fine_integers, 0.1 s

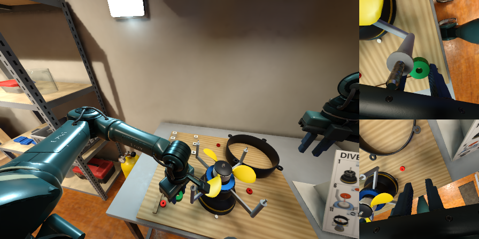R 509 -259 295, 0 0 -100, -10 -99 0, 24. L 310 113 126, 1 0 -100, -92 39 -1, 34. Base. Camera 112 32 581, 79 30 -54, 35 -94 0
50897,-25891,29498,-31333,1642,-48,2396,31024,11317,12573,-17280,26165,-50,3447,0,0,0

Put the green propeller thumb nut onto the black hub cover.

50895,-25906,29483,-31350,1658,-65,2396,34058,10113,16373,-20601,23747,-8,2524,-1,4,0
